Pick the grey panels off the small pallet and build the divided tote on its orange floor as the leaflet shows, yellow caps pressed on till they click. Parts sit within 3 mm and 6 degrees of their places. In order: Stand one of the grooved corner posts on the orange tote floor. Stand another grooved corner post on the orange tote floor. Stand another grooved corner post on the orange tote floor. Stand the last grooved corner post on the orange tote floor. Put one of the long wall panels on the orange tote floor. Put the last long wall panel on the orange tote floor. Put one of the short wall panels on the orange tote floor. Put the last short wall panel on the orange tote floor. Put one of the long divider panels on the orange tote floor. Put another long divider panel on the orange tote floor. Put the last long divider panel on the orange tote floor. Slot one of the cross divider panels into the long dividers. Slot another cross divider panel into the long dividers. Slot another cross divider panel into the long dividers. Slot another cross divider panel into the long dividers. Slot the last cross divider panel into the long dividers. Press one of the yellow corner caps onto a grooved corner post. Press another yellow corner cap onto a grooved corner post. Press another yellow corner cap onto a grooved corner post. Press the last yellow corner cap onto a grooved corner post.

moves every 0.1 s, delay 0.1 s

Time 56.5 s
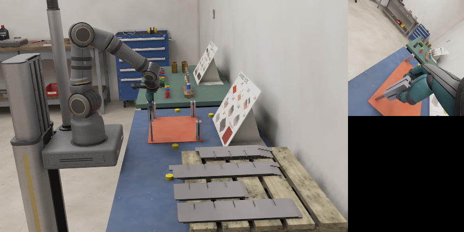C519 R470626644498600501495499600021t512521604i520555606m505555605e414536594

R500516500
R500518499
R500517499
R500512499
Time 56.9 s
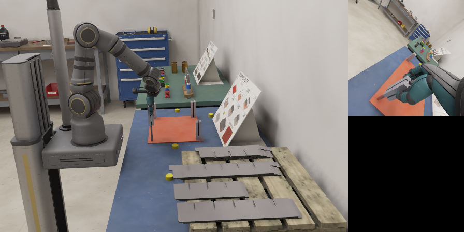C519 R470631644497600501494499600021t512521604i520555606m505555605e419537593

hold
hold
hold
hold
R500508499
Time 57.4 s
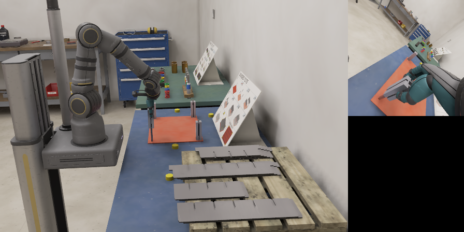C519 R470633644497600501494499600021t512521604i520555606m505555605e421537592

R501517499
R501528499
R501533499
R500534499
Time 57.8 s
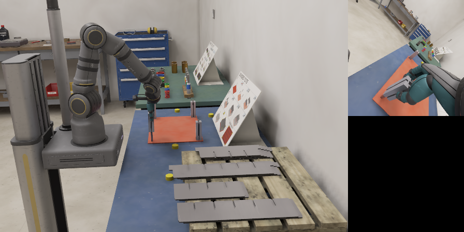C519 R470641644497600501494499600021t512521604i520555606m505555605e429538591

R500532499
R500524499
R500516500t501510498i500495499m500496499
R501508500t500503500i500498500m500498500
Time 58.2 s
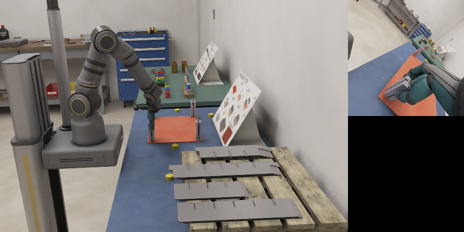C519 R470649644497600501494499600021t512521604i520555606m505555605e436541589

Rt500499500i500501500m500501500
Rt500499500
Rt500499500i500502500m500502500
Rt500498500i500503500m500503500
R500500499t500494500i500507500m500507500
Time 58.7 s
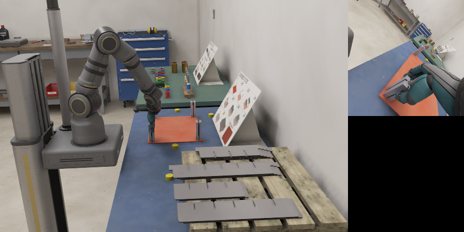C519 R470651644497600501494499600025t512519604i520557606m505557606e439542588

Rt500492500i500509500m500509500
Rt501494500
Rt501497500
hold
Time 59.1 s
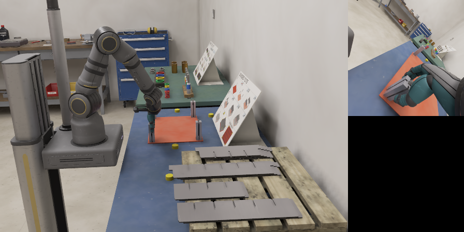C519 R470651644497600501494499600041t512512604i520566606m505566606e439542588

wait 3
R500490500
R500479500t500504500i500496499m500496499
R501463499t500510500i500490499m500491499
R501451499t500503500i500498500m500498500
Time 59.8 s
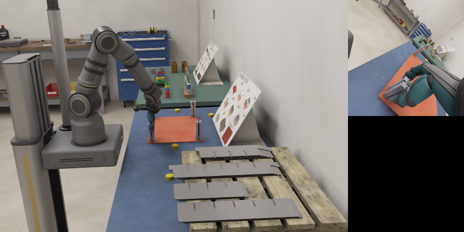C519 R470647644497600501494499600038t513513605i520564605m505565605e433540590

R501442499t500506499i500498500m500498499
R500437499t500503500i500497500m500497500
R499434500t500504500i500495500m500495500
R500433500t500503500i500495500
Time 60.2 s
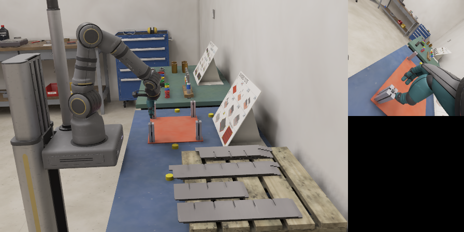C519 R471631644498600501495499600029t513519604i520560605m505561605e420537593

R500434499i500499500
R500439499t500505499i500498499m500498499
R500450499t500501500i500498500m500498500
R500463499t500501500i500499500m500499500
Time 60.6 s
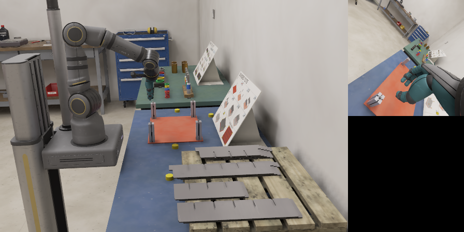C519 R470610644498600501495499600021t513523604i520556605m505557605e406537596

R501478499t500505499i500497500m500497500
Rt500499500i500499500m501500500
Rt500504499i500497499m500498499
Rt500498501i500501500m500500501
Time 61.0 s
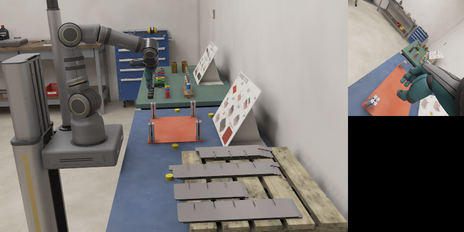C519 R470601644498600501494499600015t513526604i520553605m505554605e403537597

hold
hold
B500498500
B499494500
B498488500
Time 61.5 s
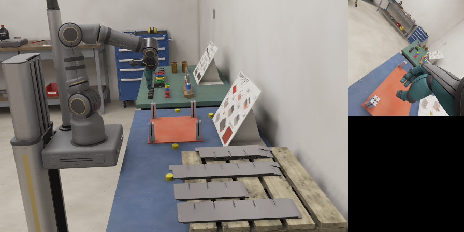C519 R470601643497600501494499600018t513524604i520554605m505554606e403537597

B497482500
B496476500
B495470500
B494464500
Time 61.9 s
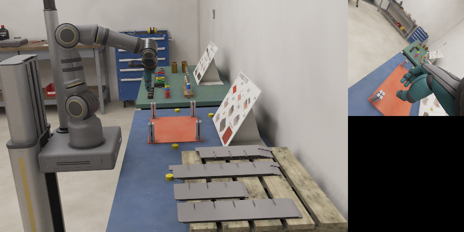C519 R469601635497600501494499600018t513524604i520554605m505554606e402537590

B493458500
B492452500
B491448500
B490443500
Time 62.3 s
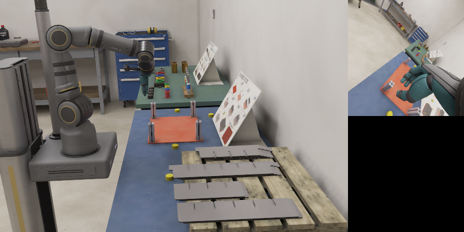C519 R467601616497600501494499600018t513524604i520554605m505554606e400537572

B489439501
B489436501
B489433500
B488430500
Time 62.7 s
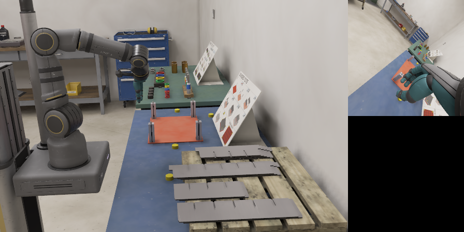C519 R464601590497600501494499600018t513524604i520554605m505554606e397537547

B488428500
B488426500
B488425500
B487425500
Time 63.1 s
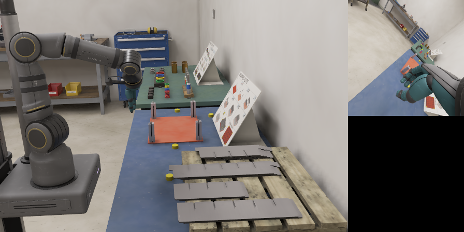C519 R460601556497600501494499600018t513524604i520554605m505554606e393537509

B487426500
B487426501
B488427501
B488428500
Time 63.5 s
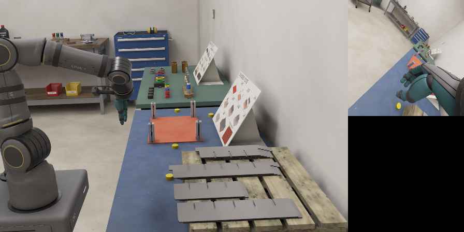C519 R457601528497600501494499600018t513524604i520554605m505554606e390537485

B488431500
B489434500
B490437500
B490441500
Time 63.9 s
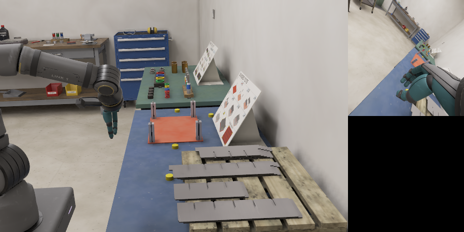C519 R453601496497600501494499600018t513524605i520554605m505554606e386537449

B490445500
B491450500
B493455500
B494461500
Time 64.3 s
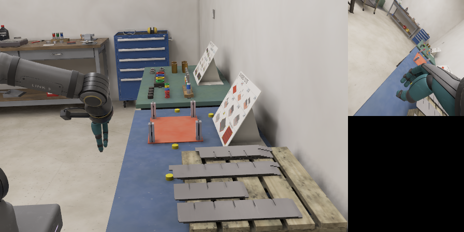C519 R451600476497600501494498600018t513524605i520554605m505554606e384537432

B494466500
B495472501
B496478501
B497484500
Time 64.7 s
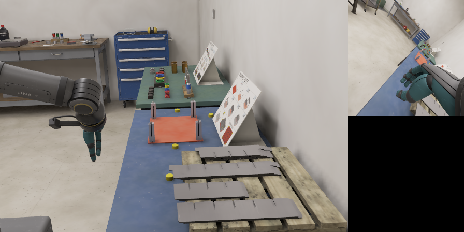C519 R449600462497600501494498600018t513524604i520554605m505554606e382537415

B498490500
hold
hold
hold
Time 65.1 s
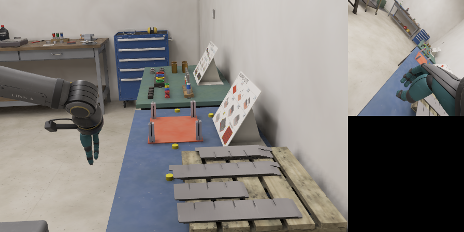C519 R449601459497600501494499600018t513524605i520554605m505554606e381537412

hold
hold
R507495501498499495500
R514489503496498489500
R524481507492497480500
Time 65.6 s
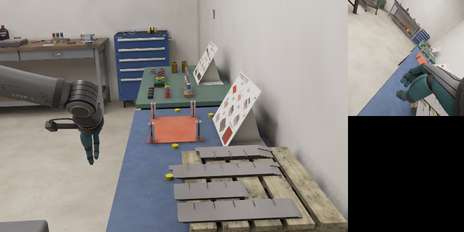C519 R449600459498600501494499600018t513524605i520554605m505554606e381537412

R532476509489497472500
R541472512486496464500
R546472513484494459500
R548477512481491456500
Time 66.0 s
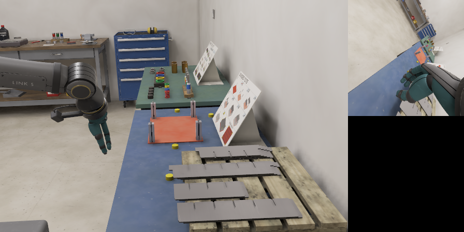C519 R461593462530595488492515599018t513524605i520554605m505554606e380537414

R548484511478489456500
R545495509475485459500e504501511
R542507507471482462500
R536521503467479468500
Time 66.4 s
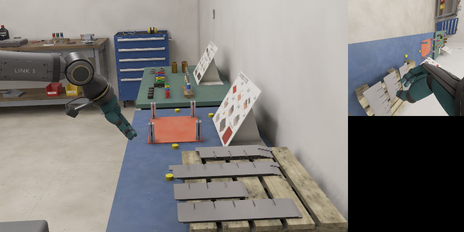C519 R475587465567570476493539592018t513524605i520554605m505554606e380538415

R531534500464477473500
R525545497462476477500e513505524
R520553495460475481500e507510538
R515562493459476484500
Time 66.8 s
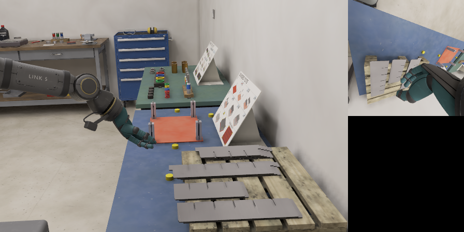C519 R488597466592530476492577564018t513524605i520554605m505554606e385539423

R512568490458477487500
R510569488461479489500
R507564487465481490500
R505551488473485493500
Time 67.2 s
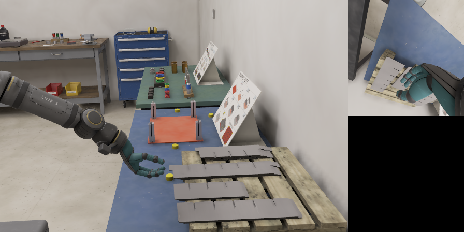C519 R492613464599509490494596527018t513524605i520554605m505554606e384545438

R503537490481489495500
R502521493
R501510496495497499500
hold
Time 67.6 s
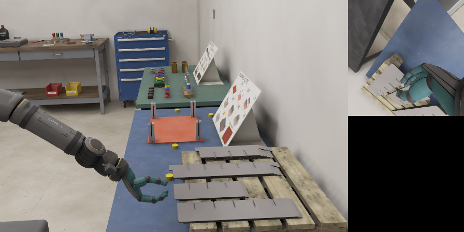C519 R493627462600501503499600501018t513524605i520554605m505554606e382557453

hold
hold
hold
R502509501
R504519503
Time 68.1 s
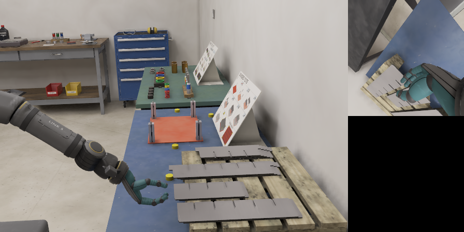C519 R493628462600500504500600500018t513524605i520554605m505554606e382558453

R507531506
R508537508
R511534507
R514527505
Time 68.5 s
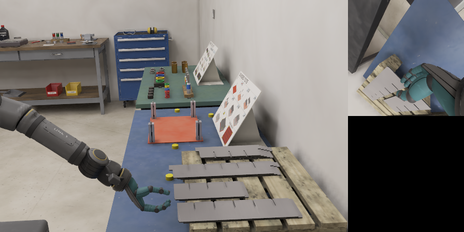C519 R495637464600500504500600500018t513524605i520554605m505554606e385567461

R517516503
R517508501
R512503500
hold
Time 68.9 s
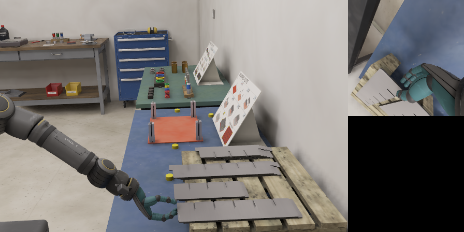C519 R500643465600500504500600500018t513524605i520554605m505554606e389571463

hold
Rt500503500i500498500m500496499
Rt500505500i500496500m500494499
Rt500505500
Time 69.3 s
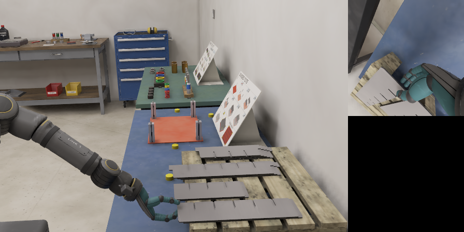C519 R501643465600500504500600500017t513524605i520554605m505554606e391571463

Rt500505500i500496500m500495500
Rt500505500i500496500m500496500
Rt500505500i500496500m500496500
Rt500505500i500496500m500495500
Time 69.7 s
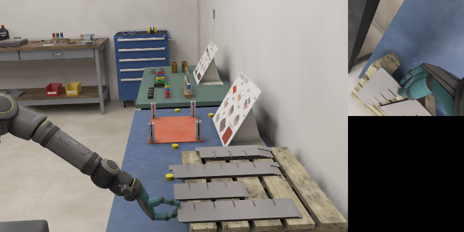C519 R501643465600500504500600500005t513530605i520549605m505547605e391571463

Rt500505500i500496500
Rt500500499i500495500m500501500
Rt500505498i500499499m500498498
Rt501511496i499497498m499494497
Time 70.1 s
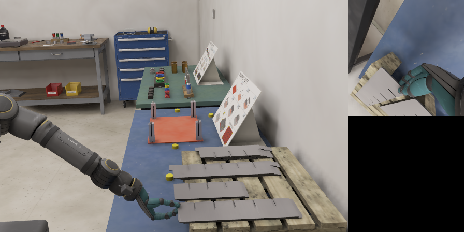C519 R501643465600500504500600500000t513532605i520545606m505545606e390571463

Rt501517494i498495497m499491496
Rt502518493i498493497m499491496
R498500500
R495500500t502516493
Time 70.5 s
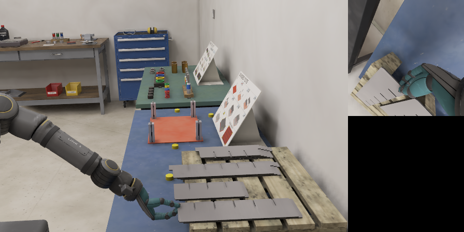C519 R501643465600500504500600500000t513534604i520545605m505545605e391571463

R493500499
R493500498t501512495i499495498m500494497
Rt500504499i500498500m500498499
Rt500499500i500501500m500501500
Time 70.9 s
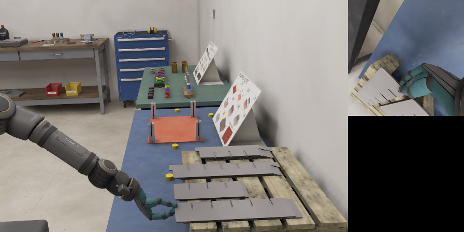C519 R499643465600500504500600500000t513534604i520545605m505545605e389571463

Rt500499500i500502500m500502500
R500499499t500499500i500502500m500502500
Rt500498500i500503500m500503500
Rt500495500i500505500m500505500
Rt500496500i500504500
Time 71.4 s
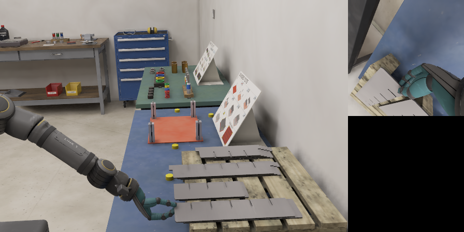C519 R499643465600500504500600500003t513531605i520547605m505547606e388571463

hold
hold
hold
R504500500
R507500500t500504500i500498501m500497500
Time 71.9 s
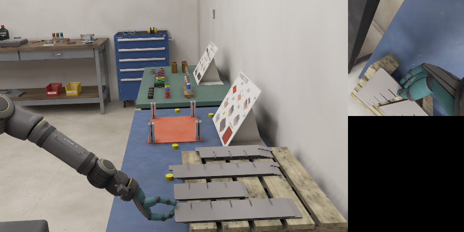C519 R499643465600500504500600500011t513527605i520551605m505551606e388571463

R507500499t500506500i500496501m500494500
Rt500506500i500495500
R502500499t500506500i500493500m500494500
Rt500502499i499497499m500499499
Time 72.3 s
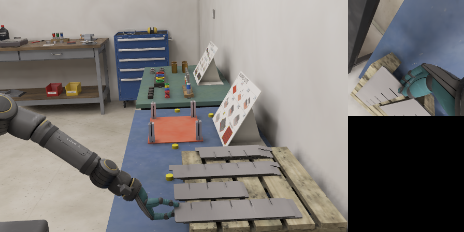C519 R500643465600500504500600500002t513532605i520547606m505546606e390571463

Rt501508497i499496498m500497498
Rt502514494i498493496m499494496
Rt502517493i498493496m499493496
hold
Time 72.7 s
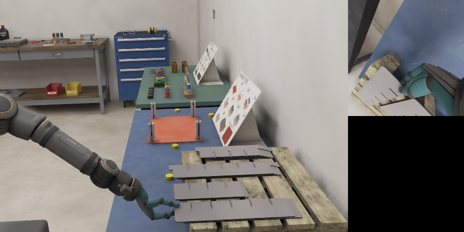C519 R501643465600500504500600500000t513534604i520545605m505545605e390571463

Ri498492497m500493497
hold
R500500501500498500500
R500500504500495500500
R500499507501493500500
R500497508503492500500
R500494506509495500500
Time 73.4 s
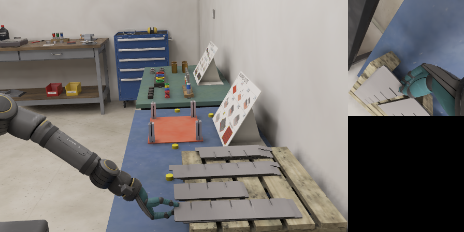C519 R500643467600500509500600500000t513534604i520545605m506545605e390571463

R501489502516499501500
R501484499523502502500e509476485
R501481496529505503500e511471481
R501480494532505503500
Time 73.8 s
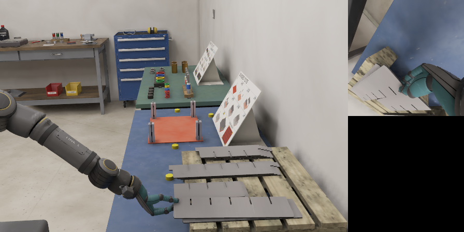C519 R500640468599500511499599514000t513534604i520545605m506545605e391567461

R501480492533505503500t501515494i498493497m499492496
R501481490534504503500
R501482489534503502500
R501484487534501502500
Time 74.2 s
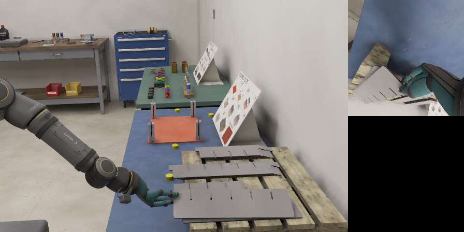C519 R501633466600500505497585553000t512534604i519545605m505545605e396557453

R501485485534500501500
R501487483534500501500e524489481
R501489482534500501500
R502490481534500502500
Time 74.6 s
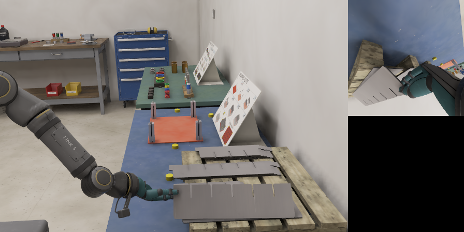C519 R501629462600500504497563578000t512534604i519545605m505545605e401553448

R502492480534500502500
R502494480533500501500e526512503
R501496480532500501500e525518509
R501497483528500501500e521521512
